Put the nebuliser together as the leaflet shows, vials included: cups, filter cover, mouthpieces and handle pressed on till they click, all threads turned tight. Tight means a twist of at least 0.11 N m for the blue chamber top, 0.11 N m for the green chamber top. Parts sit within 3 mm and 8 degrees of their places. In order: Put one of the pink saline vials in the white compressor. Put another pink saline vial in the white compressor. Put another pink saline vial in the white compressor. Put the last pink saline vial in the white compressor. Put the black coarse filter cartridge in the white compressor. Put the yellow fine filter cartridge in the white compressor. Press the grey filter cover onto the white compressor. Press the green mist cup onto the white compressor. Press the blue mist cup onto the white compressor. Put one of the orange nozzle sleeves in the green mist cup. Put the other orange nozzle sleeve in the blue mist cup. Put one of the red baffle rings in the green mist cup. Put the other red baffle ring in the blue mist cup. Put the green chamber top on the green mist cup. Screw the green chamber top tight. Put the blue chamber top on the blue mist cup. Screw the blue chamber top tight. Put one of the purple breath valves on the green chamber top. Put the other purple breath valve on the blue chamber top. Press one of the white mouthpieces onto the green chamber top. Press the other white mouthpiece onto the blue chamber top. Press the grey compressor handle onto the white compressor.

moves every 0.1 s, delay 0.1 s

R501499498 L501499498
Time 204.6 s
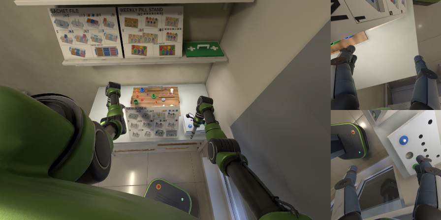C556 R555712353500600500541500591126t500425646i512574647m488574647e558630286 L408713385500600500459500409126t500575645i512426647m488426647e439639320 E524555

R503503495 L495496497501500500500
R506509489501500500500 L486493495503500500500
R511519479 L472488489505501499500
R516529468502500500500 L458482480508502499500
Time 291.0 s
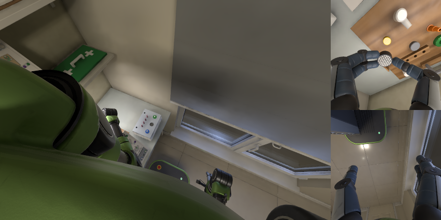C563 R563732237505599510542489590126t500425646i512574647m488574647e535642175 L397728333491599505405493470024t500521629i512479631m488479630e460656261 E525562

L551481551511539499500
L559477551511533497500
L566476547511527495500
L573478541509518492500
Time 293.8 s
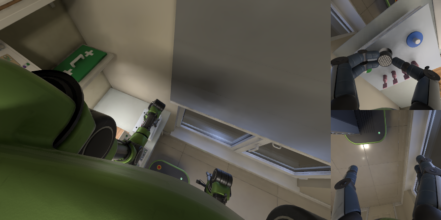C563 R563732237504599510542489590126t500425646i512574647m488574647e534642175 L473737344499600500411499454024t500521629i512479631m488479630e458657275 E525562

L500506498t500498500i500503499m500503499
L500507499
L500507499
L500506500
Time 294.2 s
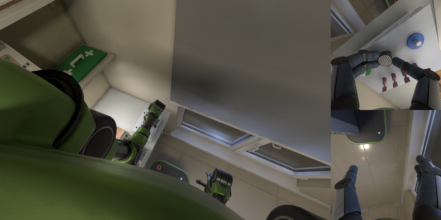C563 R563732237504599510542489590126t500425646i512574647m488574647e534642175 L473739344499600499411499454024t500521630i512480631m488480630e459656276 E525562

L499505499
hold
L500502500
hold
L500501500
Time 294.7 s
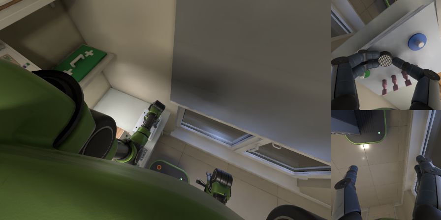C563 R563732237504599510542489590126t500425646i512574647m488574647e534642175 L473740344499600499411499454024t500521629i512480631m488480630e459656276 E525562

L500500500
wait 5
Lt500499499i500501499m500501499
L500499500t500499500i500501500m500501500
Lt500501500i500499500m500499500
Lt500503500i500497500m500497500
Lt500504500i500496500m500496500
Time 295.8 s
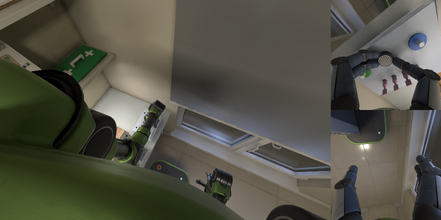C563 R563732237504599510542489590126t500425646i512574647m488574647e534642175 L473740344499600499411499455027t500522630i512479631m488478631e459656276 E525562

hold
hold
hold
hold
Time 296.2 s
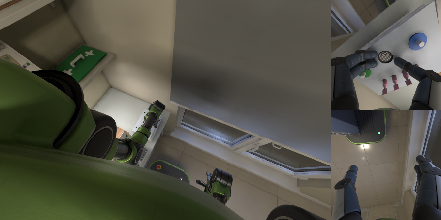C563 R563732237504599510542489590126t500425646i512574647m488574647e534642175 L473740344499600499411499455033t500525630i512476631m488475631e459656276 E525562

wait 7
L499499498
hold
hold
L500500499
hold
hold
